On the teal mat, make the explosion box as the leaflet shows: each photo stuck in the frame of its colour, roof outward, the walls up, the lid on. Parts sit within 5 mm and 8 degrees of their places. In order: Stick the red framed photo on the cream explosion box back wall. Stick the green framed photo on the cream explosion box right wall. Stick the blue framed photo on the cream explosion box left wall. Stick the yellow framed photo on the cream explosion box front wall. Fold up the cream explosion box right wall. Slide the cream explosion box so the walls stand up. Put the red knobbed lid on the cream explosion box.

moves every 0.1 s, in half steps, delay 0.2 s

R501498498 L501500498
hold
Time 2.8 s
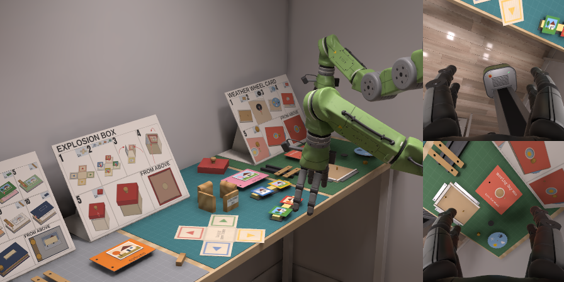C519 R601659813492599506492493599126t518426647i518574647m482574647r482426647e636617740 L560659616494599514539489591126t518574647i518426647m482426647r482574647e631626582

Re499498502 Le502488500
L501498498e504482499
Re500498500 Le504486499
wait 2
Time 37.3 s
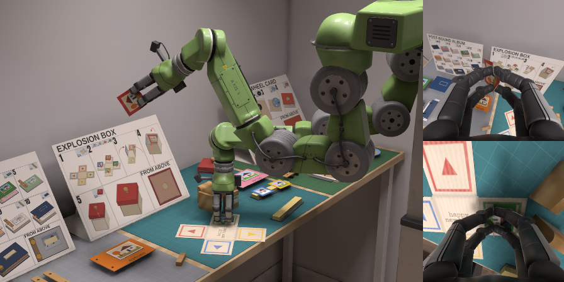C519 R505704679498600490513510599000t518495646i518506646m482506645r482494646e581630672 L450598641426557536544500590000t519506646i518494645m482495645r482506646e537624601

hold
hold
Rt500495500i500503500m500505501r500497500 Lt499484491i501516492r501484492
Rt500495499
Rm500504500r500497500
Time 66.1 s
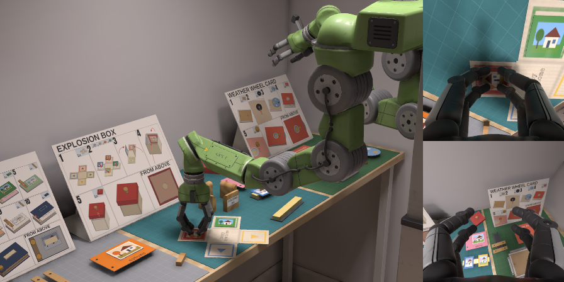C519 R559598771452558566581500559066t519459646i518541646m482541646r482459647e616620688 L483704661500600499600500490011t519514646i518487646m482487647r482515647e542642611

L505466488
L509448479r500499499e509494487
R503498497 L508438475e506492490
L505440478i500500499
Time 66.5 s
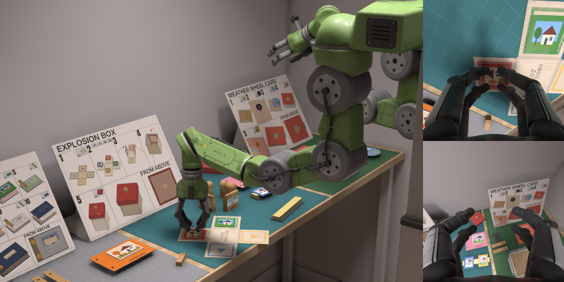C519 R558598771452558566581500559066t519459646i518541646m482541646r482459647e616620687 L482699659500600500600500490012t519514646i518486647m482486647r482515647e541641610

L503462487
hold
L500498498
hold
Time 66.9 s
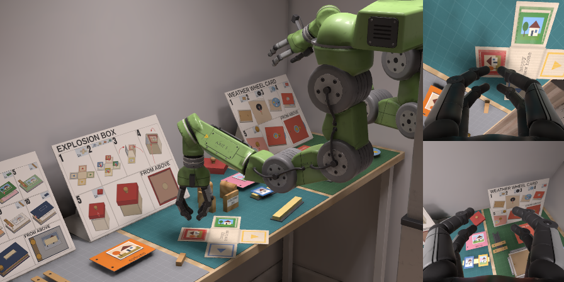C519 R559598771452558566581500559066t519459646i518541646m482541646r482459647e616620687 L483689656500600500600500490012t519514646i518486646m482486647r482514646e543639608

L504496501t500504500i500497500m500497499r500503500
L521492520502504501500t500509500i500491500m500491499r500509500
L539488544505510505500t500509500i500491500r500509500
L560488568506516507500m500493500r500507500
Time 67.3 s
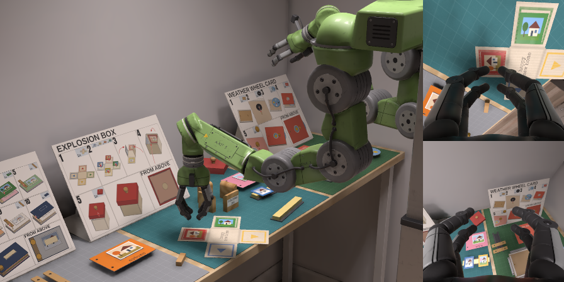C519 R558598771452558566581500559066t519459646i518541646m482541646r482459647e616620687 L484689656500600500599500490016t519516646i518484646m482484646r482515646e543638608

L572488583509522510500
L576488593511528512500t500501500
L578490594512530514500
L578492594512532516500
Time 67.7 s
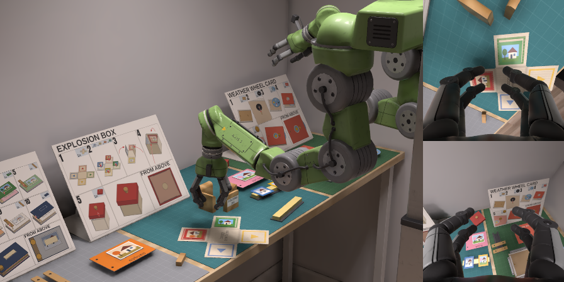C519 R558598771452558566581500559066t519459646i518541646m482541646r482459647e616620687 L497686672494600505597507477031t519523646i518477646m482477646r482524646e549639610

L578494592512534518500
L578496592513534519500
L578500592511534520500
L580506592509532518500
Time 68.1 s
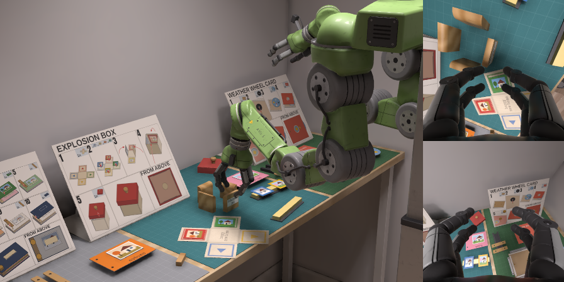C519 R558598771452558566581500559066t519459646i518541646m482541646r482459647e616620687 L514685693484597516587521455032t519524646i518476646m482476646r482524646e555641614

L579512590509530518500
L578522582508526517500
L571530573506522515500
L556532554505516511500
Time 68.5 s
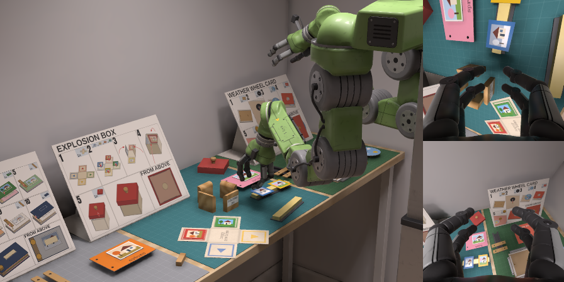C519 R558598771452558566581500559066t519459646i518541646m482541646r482459647e616620687 L531687713475593526570536438032t519524646i518476646m482476646r482524646e561642621

L539528534504510507500
L520518514
hold
hold
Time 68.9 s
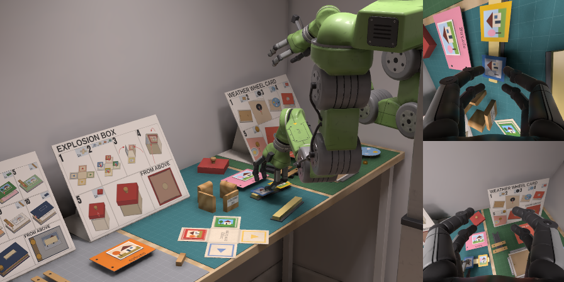C519 R559598771452558566581500559066t519459646i518541646m482541646r482459647e616620687 L542693724471591530561542433032t519524646i518476646m482476646r482524646e566642627

hold
hold
hold
L502512500
L502524500502498500500
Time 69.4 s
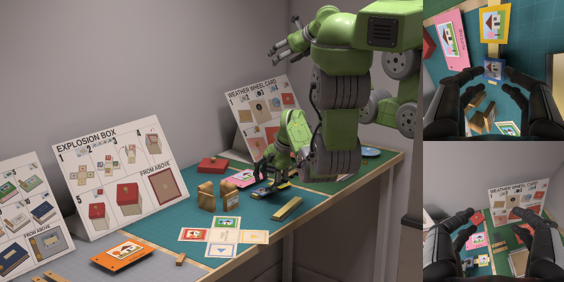C519 R558598771452558566581500559066t519459646i518541646m482541646r482459647e616620687 L542694724472591531561542433032t519524646i518476646m482476646r482524646e566643627

L501530498
L500528498
L500524498
L498514500
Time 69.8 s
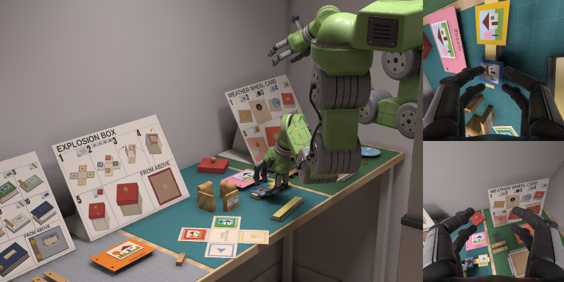C519 R559598771452558566581500559066t519459646i518541646m482541646r482459647e616620687 L542698724471591531562542434032t519524646i518476646m482476646r482524646e566643627

L497506503
L493500504
L491498504
L491498506
